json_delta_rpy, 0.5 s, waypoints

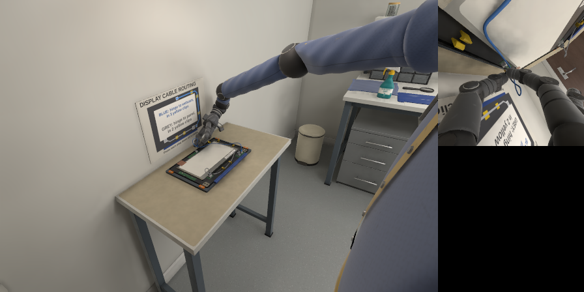R 955 -289 880, -13 86 -50, -84 17 52, 55, tips 0 -17 179, 15 0 170, -15 122 159. Base. Camera 164 329 1468, 61 -59 -52, -72 -70 -5

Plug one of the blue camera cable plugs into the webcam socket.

{"arm": {"position": {"x": 0.0, "y": 7.0, "z": -15.7}, "rotation": {"roll": 3.1, "pitch": 0.2, "yaw": 0.0}, "grip": 0.27, "thumb": {"thumb_x": 0.0, "thumb_y": 11.0, "thumb_z": -4.3}, "index": {"index_x": 0.0, "index_y": -16.2, "index_z": -10.8}, "middle": {"middle_x": 0.0, "middle_y": 0.2, "middle_z": -0.1}}}
